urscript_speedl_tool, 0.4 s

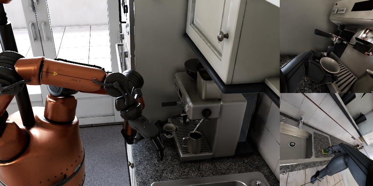R 23 591 641, 0 100 0, 79 0 -61, 81, tips 13 -10 103, 18 89 104, 3 90 105, -11 90 102. L 142 899 1105, 95 31 -8, -8 0 -100, 47, tips 12 -8 104, 18 -68 105, 3 -68 105, -11 -66 102. Camera 1000, 0 53 85, 100 1 0

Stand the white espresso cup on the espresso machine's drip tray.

speedl(in_tool([0.000, 0.000, 0.000, 0.00, 0.00, 0.00]), a=5) # right
rq_move(0) # right
set_thumb([0.000, 0.000, 0.000]) # right
set_index([0.000, 0.000, 0.000]) # right
set_middle([0.000, 0.000, 0.000]) # right
set_ring([0.000, 0.000, 0.000]) # right
speedl(in_tool([0.033, -0.023, 0.126, 0.00, 0.00, 0.00]), a=5) # left
rq_move(152) # left
set_thumb([0.000, 0.000, 0.000]) # left
set_index([0.000, 0.000, 0.000]) # left
set_middle([0.000, 0.000, 0.000]) # left
set_ring([0.000, 0.000, 0.000]) # left
